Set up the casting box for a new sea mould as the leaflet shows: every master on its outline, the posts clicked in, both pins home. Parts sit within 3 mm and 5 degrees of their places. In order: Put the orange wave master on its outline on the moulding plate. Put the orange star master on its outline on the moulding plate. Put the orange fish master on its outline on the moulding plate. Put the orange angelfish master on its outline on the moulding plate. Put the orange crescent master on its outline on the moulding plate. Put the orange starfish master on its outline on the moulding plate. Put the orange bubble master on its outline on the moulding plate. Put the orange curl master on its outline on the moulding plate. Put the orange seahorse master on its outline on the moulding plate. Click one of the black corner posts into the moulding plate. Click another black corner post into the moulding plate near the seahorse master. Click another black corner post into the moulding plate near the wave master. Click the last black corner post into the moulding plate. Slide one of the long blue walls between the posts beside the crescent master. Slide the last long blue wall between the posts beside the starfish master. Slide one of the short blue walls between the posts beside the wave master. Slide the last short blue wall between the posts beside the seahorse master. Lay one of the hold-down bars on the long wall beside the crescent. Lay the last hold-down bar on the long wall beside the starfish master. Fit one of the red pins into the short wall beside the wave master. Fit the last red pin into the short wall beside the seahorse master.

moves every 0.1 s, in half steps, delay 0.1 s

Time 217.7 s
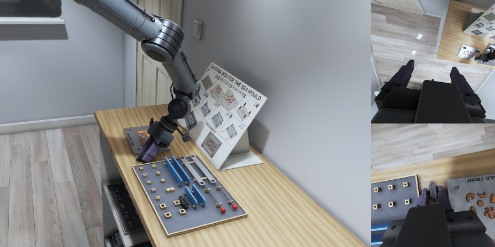C526 R475664508447582477460500592027e489552481 L449530645500600500540500408094e375456644

hold
hold
hold
hold
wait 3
R500490500
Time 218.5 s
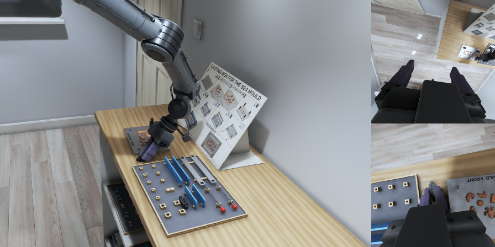C526 R475664508447582477460500592016e489552480 L449530645500600500540500408094e375456644

R500480500
R500470502502500498500
R497464506501500494500
R492468521506500483500
R485476536513500471500
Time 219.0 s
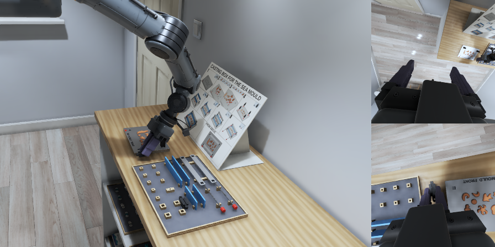C526 R475657510451584478460500592016e493547473 L449530645500600500540500408094e375456644

R479488554520502456500
R475500571524502443500
R470504579526502437500
R470502581528504435500
R470498581529504433500
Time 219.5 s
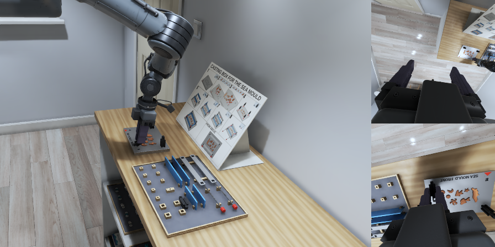C526 R468655527497600498462501592016e493548470 L449530645500600500540500408094e375456644

R470498581527502431500
R470496581527502431500
R470492581527502431500
R471490573524502435500
R470492563521502444500
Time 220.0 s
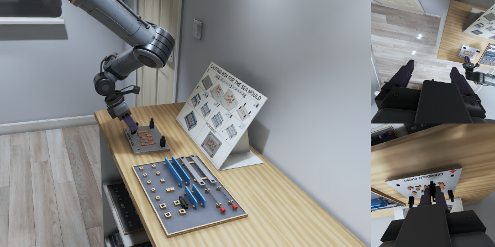C526 R460653549557579522465499594016e475564492 L449530645500600500540500408094e375456644

R479496546514500458500
R487498529509500473500
R495502513505500485500
R498506504
R500508500
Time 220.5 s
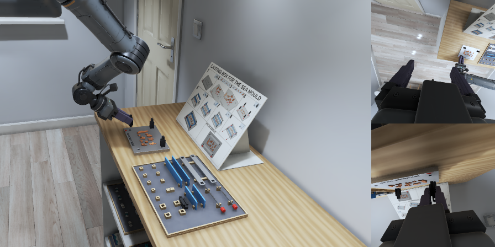C526 R456652558577558528466499594016e464568500 L449530645500600500540500408094e375456644

R500508500
R498506500
R500504500
R502504500
hold
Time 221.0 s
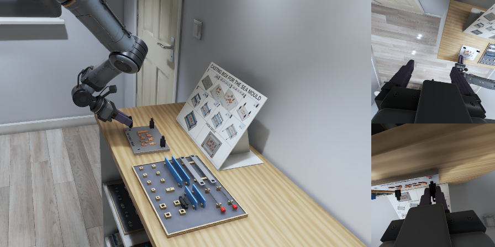C526 R456654559577558528466500594016e463568501 L449530645500600500540500408094e375456644

hold
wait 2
R498504498
R496508496
R496508498
R498508498
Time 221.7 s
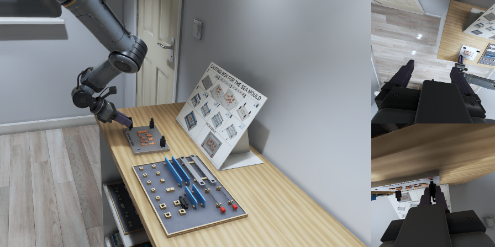C526 R456655558577558528466500594016e462568502 L449530645500600500540500408094e375456644

R500508500
R500508500
hold
hold
hold
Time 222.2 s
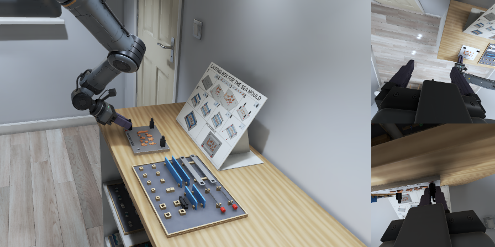C526 R456657558577558528466500594016e462568503 L449530645500600500540500408094e375456644

R502508500
R502514502
R504518502498500500500
R506524501
hold
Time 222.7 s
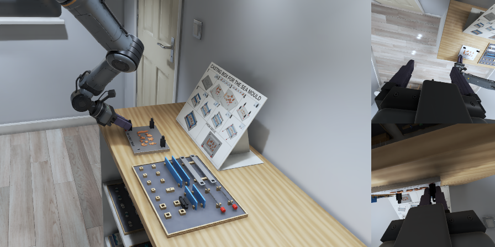C526 R456658558578556528466500594016e460569504 L449530645500600500540500408094e375456644

hold
R504514502
hold
R504512502
R502504500
R500494500
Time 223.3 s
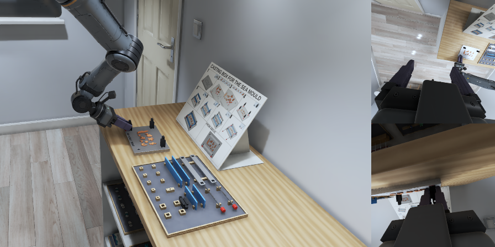C526 R456659558577557528466500594016e460569504 L449530645500600500540500408094e375457644

R500492500
hold
hold
hold
hold
hold
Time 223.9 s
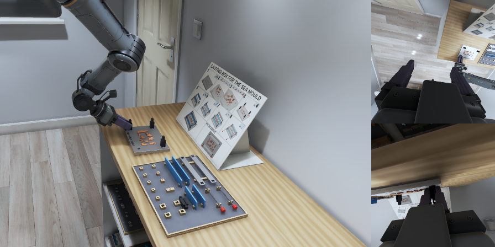C526 R456658558576559528466500594016e461568504 L449530645500600500540500408094e375456644

hold
R498502500500500498510
R498504500
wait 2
R500500500
hold
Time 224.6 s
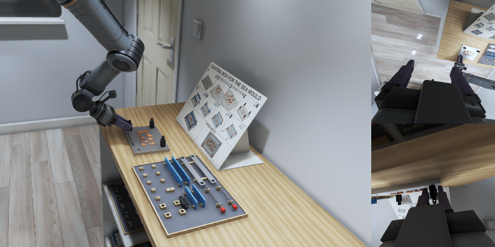C526 R456659558576558528466500594026e461568504 L449530645500600500540500408094e375456644

hold
hold
R500492500500500500496
R500482500
R500468500
R500458500
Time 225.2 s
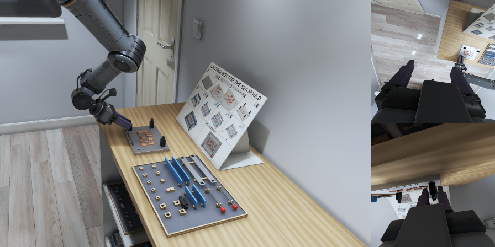C526 R456655558576558528466500594022e463569501 L449530645500600500540500408094e375456644

R502458496
R505462489500504502500
R513474473499510506500
R523490451497518510500
R537500426496528517500
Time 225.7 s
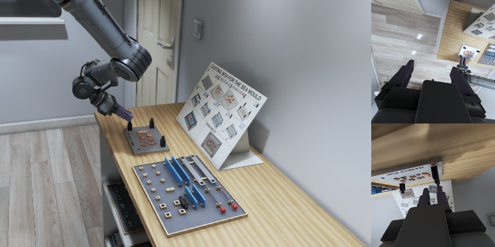C526 R459646552575562521473500596022e467572487 L449530645500600500540500408094e375457644

R547504407496534520500
R554506394496538522500
R554506392498540524500
R551506390501542526500
R550504393503542526500
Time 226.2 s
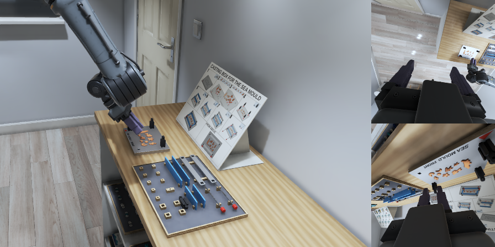C526 R473648524561579494510500600022e465578452 L449530645500600500540500408094e375457644

R548504397504540524500
R548502401506538521500
R547502407508538521500
R545502411510536519500e409508435
R544502417512534517500e401512458
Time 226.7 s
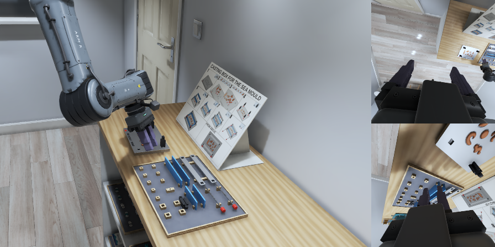C526 R485649497537591481545500589022e444580428 L449530645500600500540500408094e375457644

R546500417512534515500e397522492
R544498421512534515500e401530532
R546498419512534515500
R548500415514536515500
R549500411516538515500
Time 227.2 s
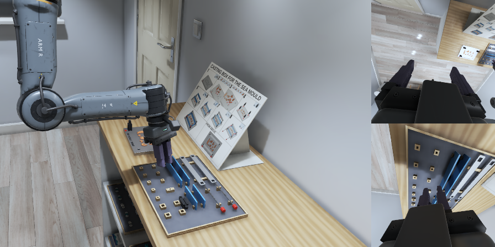C526 R498649472516597484572500570022e419588439 L449530645500600500540500408094e375457644

R551502408520540514500
R548504417520538514500
R543506427517534512500
R535510450513526507500
R525510469508518503500
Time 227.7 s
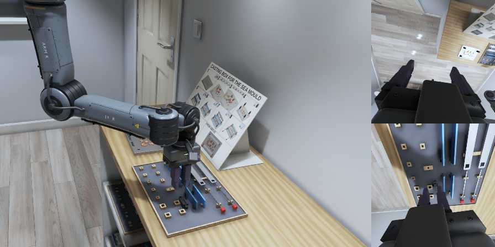C526 R509651450501600498590500543022e429591462 L449530645500600500540500408094e375457644

R515510486
R508512499502502500500
R502510500
R502506502
hold
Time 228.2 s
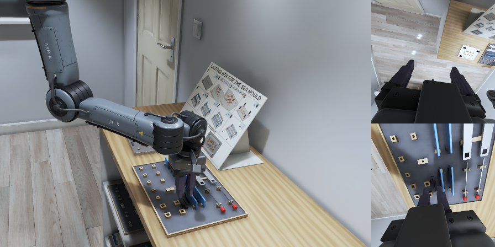C526 R511654448500600500592500539022e431591458 L449530645500600500540500408094e375457644

hold
hold
R502512500
R504526500498502500500
R502528498
R500524500
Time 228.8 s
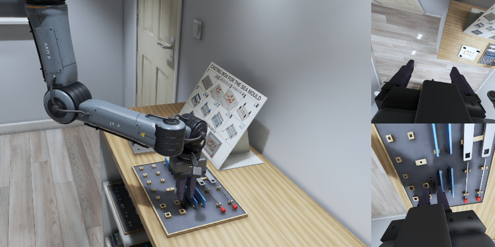C526 R512658448500600499592500539022e430590452 L449530645500600500540500408094e375457644

R500520500
R500514500
hold
hold
hold
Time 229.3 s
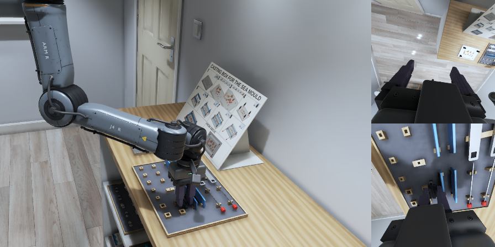C526 R511661448500600499592500539022e430590449 L449530645500600500540500408094e375457644

R500500500500500500478
hold
hold
hold
hold
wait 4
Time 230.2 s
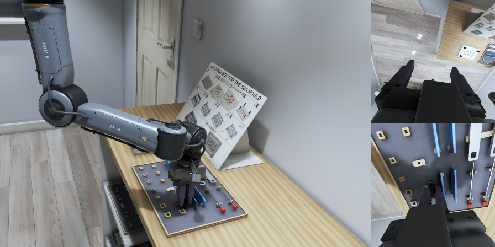C526 R511661448500600499592500539015e430590449 L449530645500600500540500408094e375457644

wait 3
R500492500
R500482500
R502468502
R500456502500498500500
R497452510500494500500
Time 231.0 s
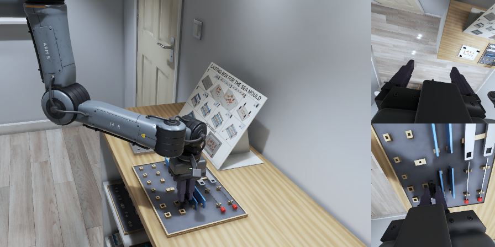C526 R511654448501600500592500539015e431591456 L449530645500600500540500408094e375457644

R492454521500488500500
R482464544500474502500e487500574
R471476567500460502500e468500560
R461490588500448500500e454500539
R458500599500440500500e448502519
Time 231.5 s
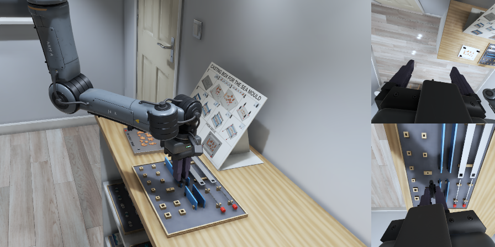C526 R505646463501600500576500565015e425591473 L449530645500600500540500408094e375456644

R456508605500438500500e448502503
R454512607500438500500e459502492
R454516605500436502500e472500483
R456518607502436502500e483500474
R458522605502440500500e501502470
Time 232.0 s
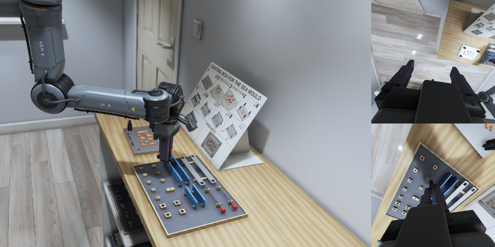C526 R493649492500600499525501597015e415591470 L449530645500600500540500408094e375456644

R459526597502444500500e517504470
R468526578502454502500e527502473
R476524559502466502500
R487524533502480500500
R495522513500490500500
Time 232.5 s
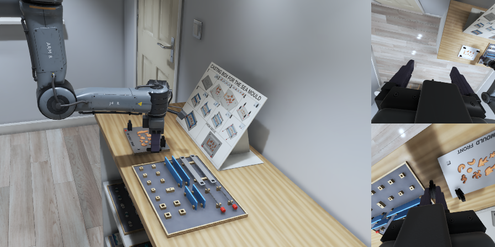C526 R484656512500600500486500599015e422591461 L449530645500600500540500408094e375456644

R500518502
R500516502
R500512498
R502506498
hold
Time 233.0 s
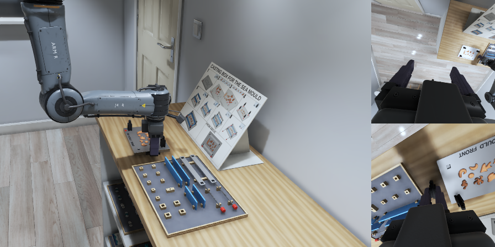C526 R484660512500600500485500599015e426591457 L449530645500600500540500408094e375457644

hold
hold
R504504500
R506508497500502500500
R504510498
R500510500
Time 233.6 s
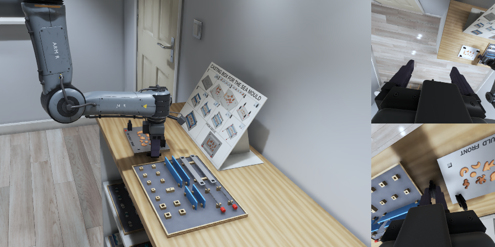C526 R485661512500600500486500599015e428591455 L449530645500600500540500408094e375457644

R500510500
R500508500
hold
R500502500
hold
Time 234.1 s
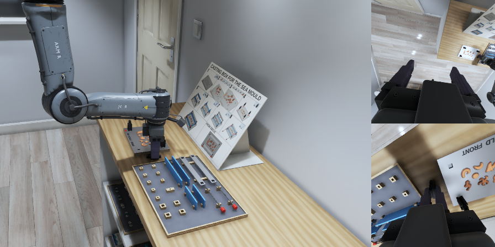C526 R485663512500600500486500599015e429590454 L449530645500600500540500408094e375457644

R500500500
R498500500502500500511
hold
hold
hold
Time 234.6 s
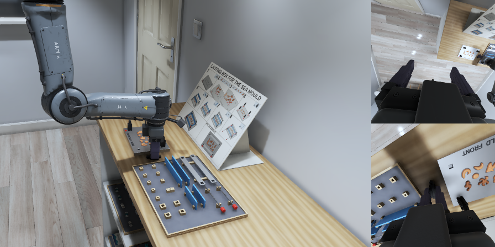C526 R485663512500600501486499599022e429590453 L449530645500600500540500408094e375457644

hold
hold
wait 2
R500492502
R500482502
R500476502
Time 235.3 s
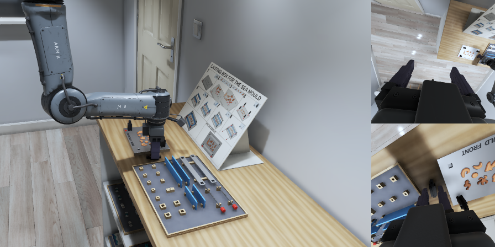C526 R485661512500600501486499599026e428591455 L449530645500600500540500408094e375457644

R502474498500500498500
R504478498501500488500
R502488500502500480500
R500496498503500474500e545474387
R500498502505500467500e564458379
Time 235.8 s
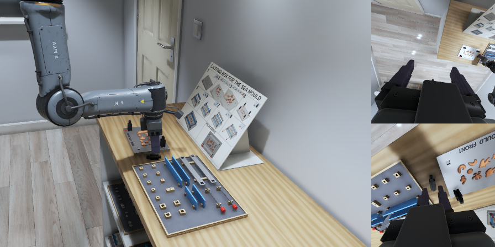C526 R486656512514599502486500599026e431588442 L449530645500600500540500408094e375457644

R498500502505500467500e580446394
R498498502507500469500e589442425
R500498500507500471500e590446453
R500498496505500471500e586452479
R500498498503500474500
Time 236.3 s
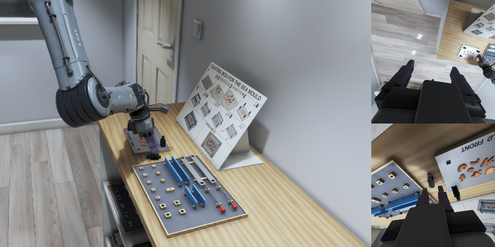C526 R485656512542590506486500599026e454574425 L449530645500600500540500408094e375457644

R500498500503500474500e575470527
R500498498505500471500e567480546
R496498496505500471500
R498496496503500470500e554496593
R498496500503500468500
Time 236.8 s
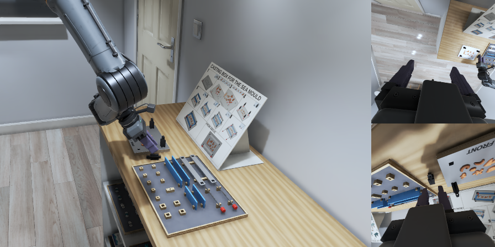C526 R485655512565576510485500599026e472569439 L449530645500600500540500408094e375456644

R488500503504502476500e539498631
R498498500502502482500e546478634
R512498499501500486500
R508504499e507492533
R496508496e501496506
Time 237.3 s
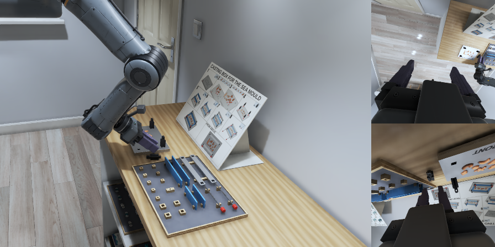C526 R485655512576564512485500599026e480566464 L449530645500600500540500408094e375457644

R498506500e500498500
hold
R498502500
hold
hold
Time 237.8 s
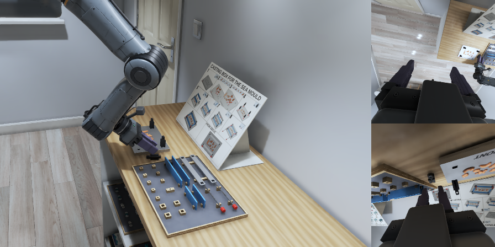C526 R485656512576564511485500599026e480566464 L449530645500600500540500408094e375457644

R498514500500502500500
R496526500
R494528501
R498522502
R500518500
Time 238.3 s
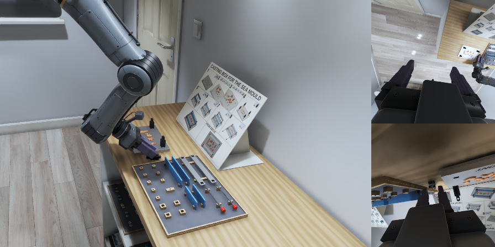C526 R484661512576564511486500599026e476570460 L449530645500600500540500408094e375457644

R500516498
hold
R498502500
hold
R500500500
R500500500500500500474
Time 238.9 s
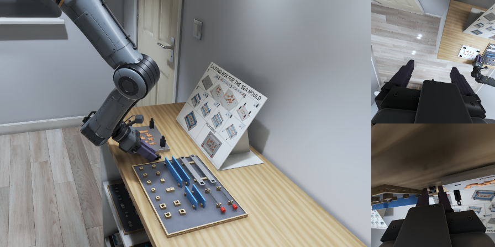C526 R484663512576564511486500599026e475571459 L449530645500600500540500408094e375457644

hold
hold
hold
hold
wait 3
R500490500
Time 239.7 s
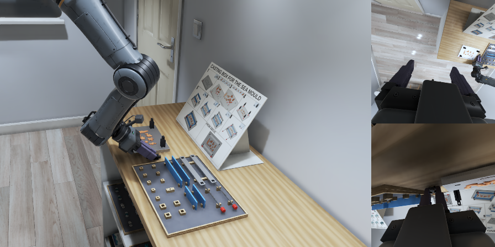C526 R484663512576564511486500599016e474571459 L449530645500600500540500408094e375457644

R500480500
R500468502500498502500
R500460502500494504500
R498460504497482508500
R493468507495468513500e526462421
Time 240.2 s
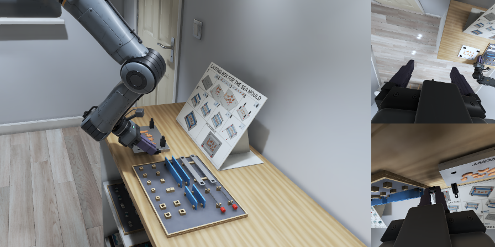C526 R484655513573566514481500598016e481564459 L449530645500600500540500408094e375457644

R487482509494456519500e507464373
R481494512490446523500e489462354
R481500512488442525500e487456375
R481502510486440525500e502448415
R479504506482438524500
